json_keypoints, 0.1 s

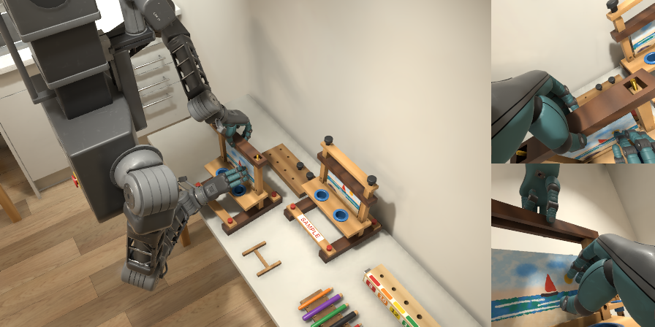R 401 -8 164, 98 8 -16, 18 -56 81, 30, tips 15 24 125, 21 69 125, 4 70 125, -13 70 122. L 418 22 283, 1 1 -100, -99 -11 -1, 31, tips 16 -23 124, 24 -69 126, 6 -69 125, -10 -43 56. Base. Camera -114 -946 1366, 34 59 -73, 85 -53 -3
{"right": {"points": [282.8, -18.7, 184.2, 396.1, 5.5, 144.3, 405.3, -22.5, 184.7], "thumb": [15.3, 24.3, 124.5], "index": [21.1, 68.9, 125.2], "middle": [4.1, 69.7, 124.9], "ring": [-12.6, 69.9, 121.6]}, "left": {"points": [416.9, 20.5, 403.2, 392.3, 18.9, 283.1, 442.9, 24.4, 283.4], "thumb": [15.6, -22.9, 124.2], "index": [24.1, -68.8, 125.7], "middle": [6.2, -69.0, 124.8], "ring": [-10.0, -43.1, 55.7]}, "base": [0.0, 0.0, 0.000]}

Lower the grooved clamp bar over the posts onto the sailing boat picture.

{"right": {"points": [282.6, -18.8, 184.2, 395.9, 5.5, 144.3, 405.1, -22.6, 184.8], "thumb": [15.2, 23.8, 124.3], "middle": [4.1, 69.8, 124.8], "ring": [-12.7, 69.8, 121.7]}, "left": {"points": [416.8, 20.7, 388.2, 399.7, 19.6, 268.1, 435.5, 23.6, 268.4], "thumb": [17.7, -40.1, 120.2], "index": [22.8, -59.1, 123.5], "middle": [5.8, -61.3, 122.1], "ring": [-9.9, -43.2, 55.6]}}
